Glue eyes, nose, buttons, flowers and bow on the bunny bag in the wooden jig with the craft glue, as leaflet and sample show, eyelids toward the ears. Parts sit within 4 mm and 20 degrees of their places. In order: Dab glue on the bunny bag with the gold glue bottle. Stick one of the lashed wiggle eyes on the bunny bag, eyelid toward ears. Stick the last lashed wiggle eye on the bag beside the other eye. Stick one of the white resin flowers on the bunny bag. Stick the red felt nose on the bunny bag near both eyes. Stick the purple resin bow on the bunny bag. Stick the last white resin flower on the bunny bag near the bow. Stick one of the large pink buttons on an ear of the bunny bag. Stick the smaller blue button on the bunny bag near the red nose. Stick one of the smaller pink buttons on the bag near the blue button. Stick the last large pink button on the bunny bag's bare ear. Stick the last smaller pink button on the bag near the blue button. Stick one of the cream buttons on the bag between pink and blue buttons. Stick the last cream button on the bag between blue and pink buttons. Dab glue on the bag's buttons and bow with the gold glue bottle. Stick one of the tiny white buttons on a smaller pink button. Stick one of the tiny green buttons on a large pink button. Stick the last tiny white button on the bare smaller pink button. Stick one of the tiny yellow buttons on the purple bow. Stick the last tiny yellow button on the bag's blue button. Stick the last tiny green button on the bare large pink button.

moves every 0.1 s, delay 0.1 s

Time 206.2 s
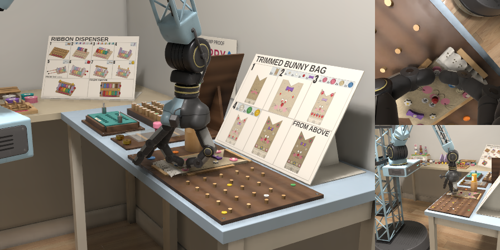C515 R504600532496600501406496535005t500484658i530615665m500512660r470615665e466432489

R500503500
R500503500
R500502500
hold
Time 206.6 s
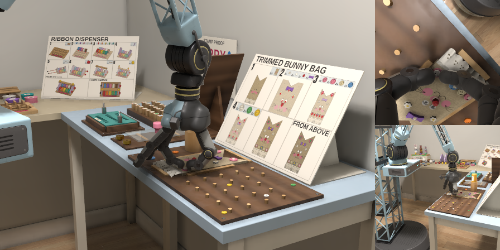C515 R504602532496600501406496535005t500484658i530615665m500512659r470615665e467432490

hold
Rm500499500
Rt500500499m500499500
Rt500499500m500501500
hold
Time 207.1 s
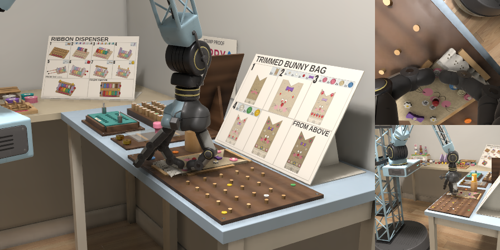C515 R504602532496600501406496535005t500484657i530615665m500512660r470615665e467432490

R500499500t500498500m500502500
Rt500497500i500504497m500504500r500504497
Rt500498500i500506495r500507495
Ri500507494r500508494
Ri500505495r500506495
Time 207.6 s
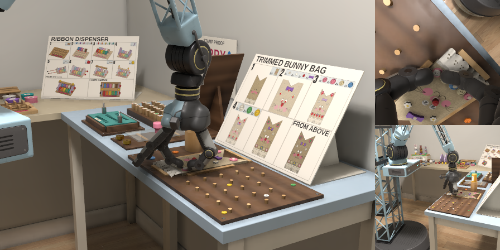C515 R504601532496600501406496535011t500481658i530619662m500516660r470619661e467432490

Ri500504497
Rr500502498
Ri500502499
hold
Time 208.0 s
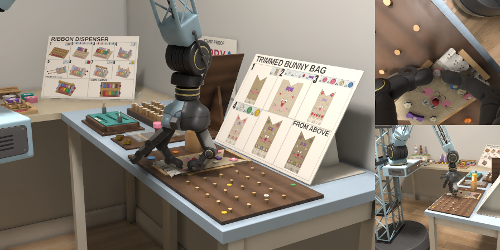C515 R504601532496600501406496535012t500481657i530625657m500516660r470624657e467432490

hold
R500496500
R498493501i500502498
R491494504501500501500i500502498
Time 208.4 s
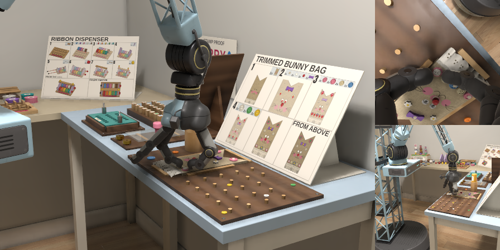C515 R503600533496600501406496535012t500481657i530623659m500516660r470624657e466431489

R486498506501500503500
R489501505501500503500
R495503502
R499505500i500503497
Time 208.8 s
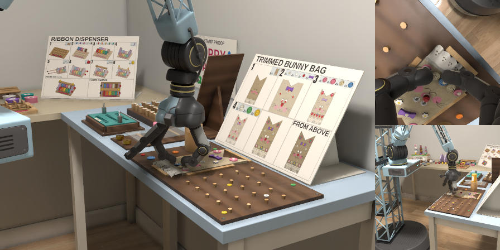C515 R499600535494600502407493535012t500481657i530623659m500516660r470624657e466431489

R500505500
hold
R500501500
Rt500499501
Rt500499502
R500500500
R500497500
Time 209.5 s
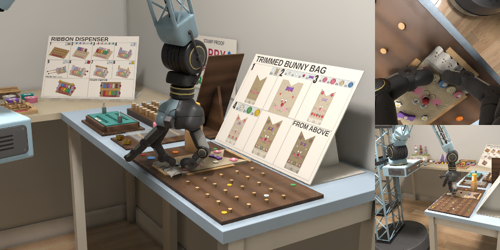C515 R499601534494600502407493535011t500482657i530622659m500516660r470624657e466432489

R502492499e494495499
R512487496
R525485492500500499500
R540491487t500500499
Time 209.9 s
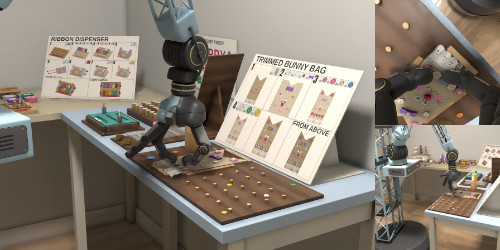C515 R502597534494600503407493535012t500481659i530622659m500517660r470624657e465430486

R550497483499500499500
R555500482499500498500
R556500482
R555500482499501498500
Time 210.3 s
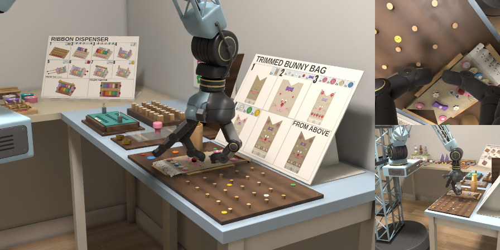C515 R523595527495600502406495535012t500481658i530622659m500517660r470624657e472436480

R555501481499501498500
R555501482499500497500
R555500482499500497500
R555501482499500497500
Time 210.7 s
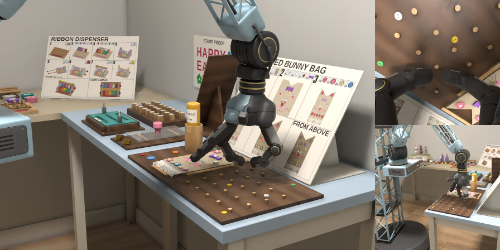C515 R546595519497600501406497535012t500481658i530622659m500517660r470624657e481445476

R552504483
R538511487
R523518493499500498500
R509514498
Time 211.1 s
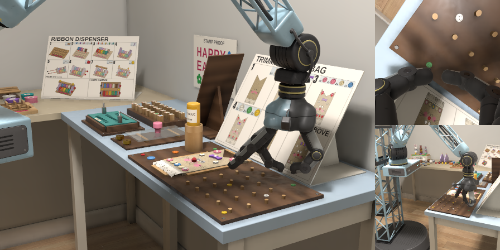C515 R565598512498600501406498535012t500481658i530622659m500517660r470624657e489455473

R502505501
hold
hold
R499504500
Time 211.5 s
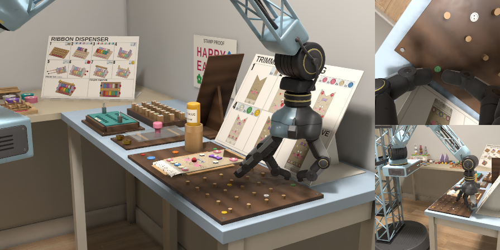C515 R567601512500600500406500535012t500481658i530622659m500517660r470624657e489455474

R499507500
R499508501
R500507501
R500505500
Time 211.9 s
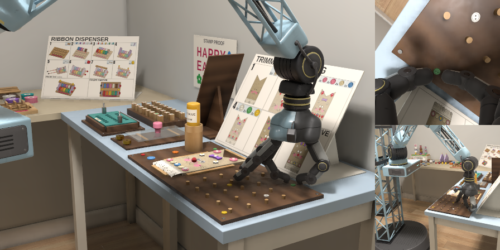C515 R566604512500600500406500535012t500481658i530622659m500517660r470624657e490457475

R500503500501500500500
Ri500502498
Ri500503497m500500501
hold
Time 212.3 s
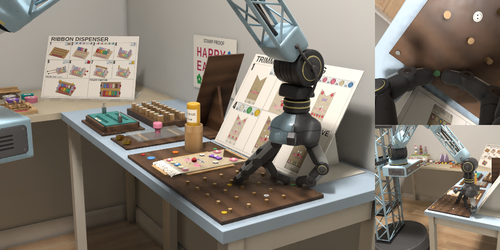C515 R566605512500600500406500535012t500481657i530622659m500516660r470624657e491457474

Rt500500501m500501501
Rt500501501m500499501
Rt500505500m500496500
Ri500503498
Rt500505500m500495500
R500501500t500504500m500496500
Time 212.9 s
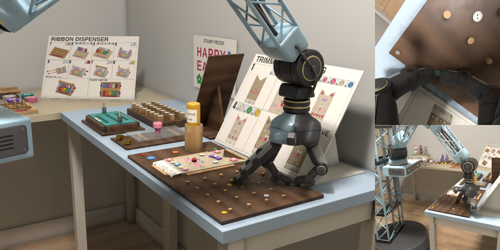C515 R566604512500600501406500535005t500485658i530623658m500513660r470624657e491457474

Rt500499500i500500499m500499500r500499501
Rt500499499i500497503m500499499r500496503
Ri500495504r500496504
Rr500496504
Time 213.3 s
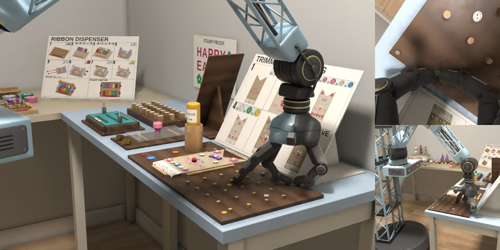C515 R566604512500600501406500535005t500484657i530623658m500513660r470622659e491457474

Rt500501500i500495504m500498500r500496504
Ri500494505
Rr500499501
R500497500
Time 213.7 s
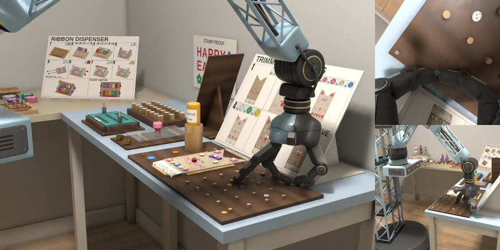C515 R566604512499600501406499535005t500484658i530622659m500512660r470620661e491457474

R500491500
R498482503m500498499
R494475508
R484480520
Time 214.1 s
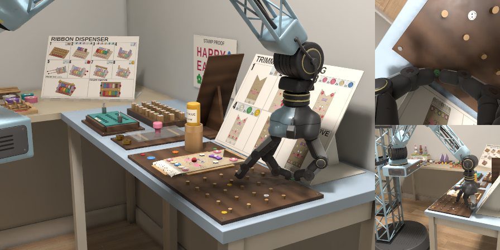C515 R565598514500600501406500535005t500484658i530617663m500512660r470620661e488453474

R474489532500500501500
R469496539
R469499540
R469500540500500501500
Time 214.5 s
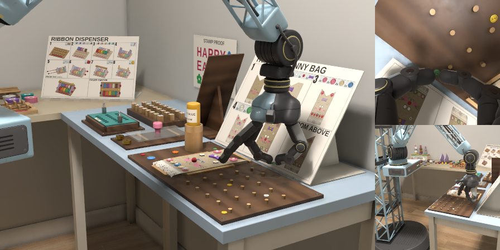C515 R554595528500600500406499535005t500484658i530617663m500512660r470620661e483447482

R469500540501500502500
R469500539
R470500538
R474502534500499501500
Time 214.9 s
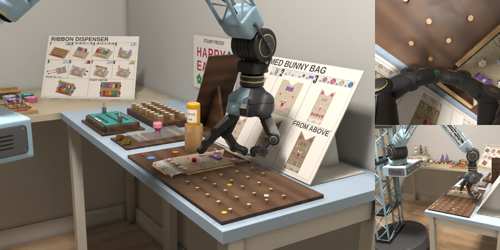C515 R541595545498600501407498536005t500484658i530617663m500512660r470620661e480445491

R480505526
R489510513501500501500
R496512504
R500509500
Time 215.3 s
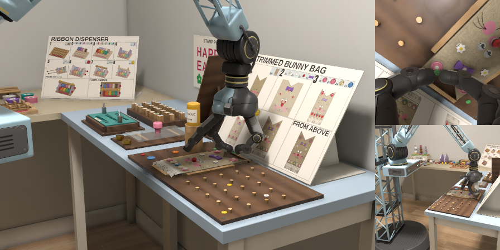C515 R535599552497600501406497535005t500484658i530617663m500512660r470620661e480446496

hold
hold
hold
R499502499
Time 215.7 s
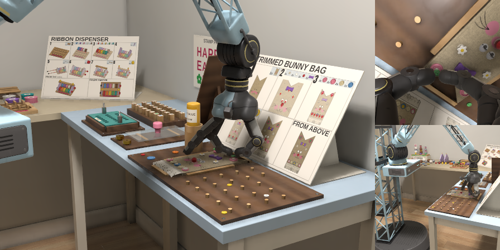C515 R535600552497600502406497535005t500484658i530617663m500512660r470620661e481447496

R499504499
R499504499
R500503500
R500502500
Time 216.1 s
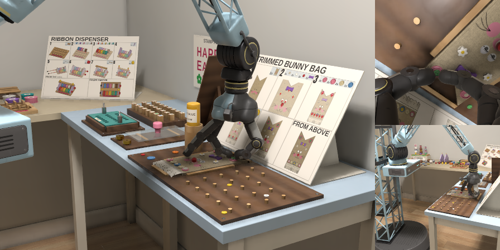C515 R535601552497600502406497535005t500484658i530617663m500512660r470620661e481447496

hold
hold
R500500500m500499500
R500499500t500500499m500500501
Rt500499500m500501500
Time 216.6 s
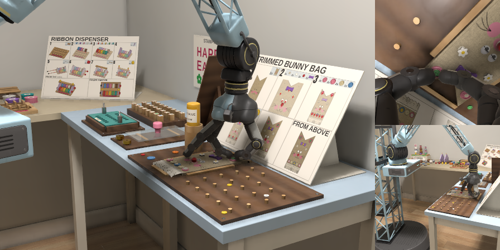C515 R535601552497600502406497535005t500484658i530617663m500512660r470620661e481447496

R500498500
R500496500t500498500i500501499m500503499r500501499
R498494500500500501500t500497500i500504497m500504500r500503498
R492495503500500502500i500506495r500504497
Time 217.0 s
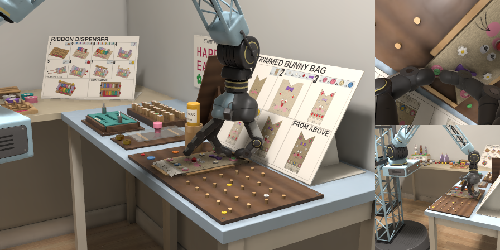C515 R535600552497600502406496535009t500483658i530618662m500515660r470620661e481446496

R486497505501500503500r500504496
R489501504i500504497r500503497
R496503501r500502498
R499505500500500501500r500505496
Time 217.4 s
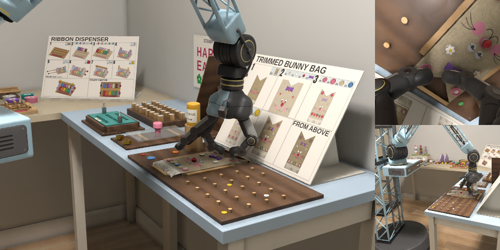C515 R531600553494600502407494535012t500481658i530624657m500516660r470621660e480446496

R500504500
R500503500r500503497
hold
hold
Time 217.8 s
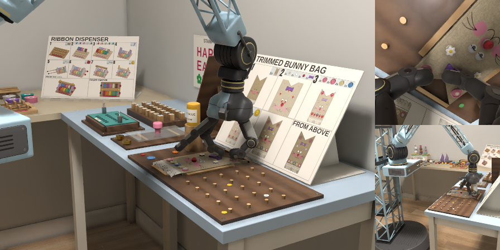C515 R531601553493600502407493535012t500482657i530624657m500516660r470625657e481447496

Rt500499501
R500500500
R500496500t500499502
R500492498500501500500
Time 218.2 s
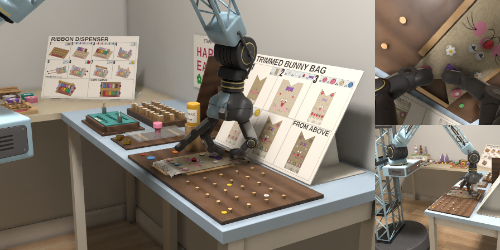C515 R531600553493600502407493535012t500481658i530624657m500516660r470625657e481447495

R503487487500504500500t500500501
R508485474500507499500
R513489459500511499500t500500499
R516496449499514499500t500500499
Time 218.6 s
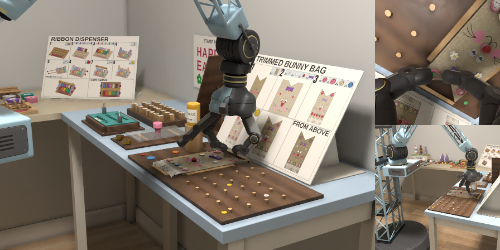C515 R534595544495600503410494544012t500481658i530624657m500516660r470625657e478442490

R517500444499516499500
R517500444499516498500
R517500443498516498500
R517500444498516498500
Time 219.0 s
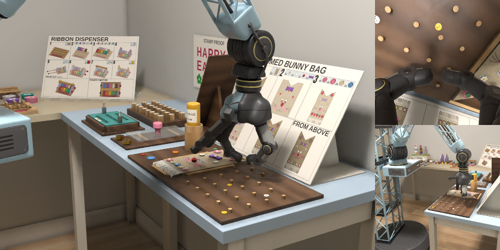C515 R541595520498600502423497564012t500481658i530624657m500516660r470625657e476440480

R518501444498516498500
R516502447498515499500e500501487
R512510461499511499500
R507518477499507499500
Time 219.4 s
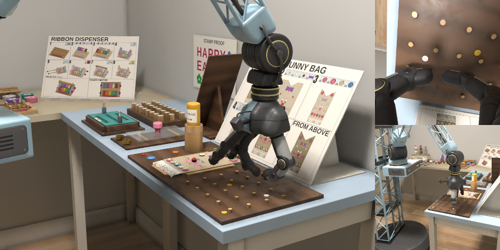C515 R548597499500600501438499578012t500481658i530624657m500516660r470625657e476441474

R503514490
R501506498
hold
hold
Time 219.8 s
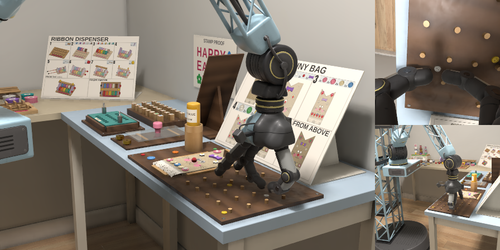C515 R549601497500600500440500580012t500481658i530624657m500516660r470625657e479443474

R500504500
R499508501
R499509501
R500507501
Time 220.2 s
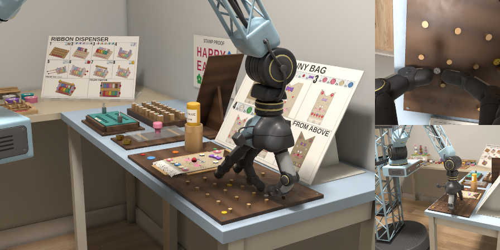C515 R548603497500600500440500580012t500481658i530624657m500516660r470625657e480444474

R500505500
R500504500
hold
hold
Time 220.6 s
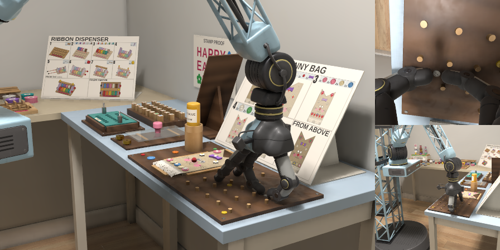C515 R549605497500600500440500580012t500481658i530624657m500516660r470625657e481445474

Rt500503500m500497500
Rt500505500m500496500
Rm500496500
Rt500504500m500496500
Rt500503501m500496501
